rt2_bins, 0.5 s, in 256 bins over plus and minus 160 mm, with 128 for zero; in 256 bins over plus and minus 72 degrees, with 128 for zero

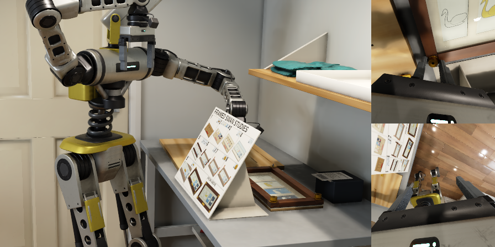R 303 -157 435, 0 0 -100, 0 -100 0, 110. L 412 268 48, 0 0 -100, 43 -90 0, 32. Base. Camera 1465 -1404 600, -60 77 -20, 79 62 3

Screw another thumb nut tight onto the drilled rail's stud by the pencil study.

0 128 128 128 128 128 128 0 128 128 128 128 128 189 182 128 128 128
